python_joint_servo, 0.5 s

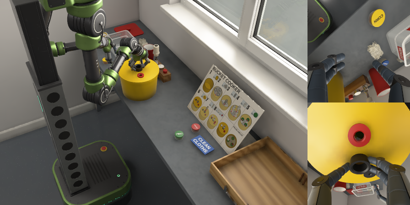R joints -36 -9 118 -18 -71 -126, 416 23 983, 4 32 -95, -98 20 2, 37, tips 0 -26 144, 12 28 146, -12 29 146. L joints -3 -35 121 -48 -47 -105, 359 279 918, 34 7 -94, 64 71 29, 65, tips 0 41 145, 12 -40 147, -12 -40 147. Torso joints 754. Base. Camera -252 -1405 2152, 35 65 -68, 88 -48 -1
right.servo_j([-0.630, -0.151, 2.057, -0.320, -1.237, -2.191])
right.gripper.move(0.037)
right.move_thumb(0.000, -0.026, 0.144)
right.move_index(0.012, 0.028, 0.146)
right.move_middle(-0.012, 0.029, 0.146)
left.servo_j([-0.052, -0.605, 2.113, -0.835, -0.825, -1.836])
left.gripper.move(0.065)
left.move_thumb(0.000, 0.041, 0.145)
left.move_index(0.012, -0.040, 0.147)
left.move_middle(-0.012, -0.040, 0.147)
torso.move(0.754)
base.move(0.000, 0.000, 0.000)

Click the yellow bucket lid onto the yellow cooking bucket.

right.servo_j([-0.628, -0.158, 2.001, -0.328, -1.182, -2.173])
right.gripper.move(0.023)
right.move_thumb(0.000, 0.011, 0.125)
right.move_index(0.012, -0.004, 0.134)
right.move_middle(-0.012, -0.004, 0.134)
left.servo_j([-0.051, -0.601, 2.113, -0.832, -0.828, -1.842])
torso.move(0.753)
